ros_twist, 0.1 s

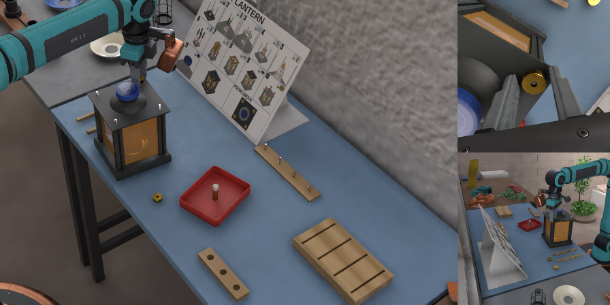R 660 -111 1017, 0 0 -100, 97 25 0, 34. Base. Camera -427 -956 2105, 63 33 -70, 50 -86 4

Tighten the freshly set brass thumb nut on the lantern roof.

twist: {linear: {x: 0.000, y: 0.000, z: 0.000}, angular: {x: 0.00, y: 0.01, z: 2.00}}
gripper: {position: 0.034}
cmd_vel: {linear: {x: 0.000, y: 0.000}, angular: {z: 0.00}}
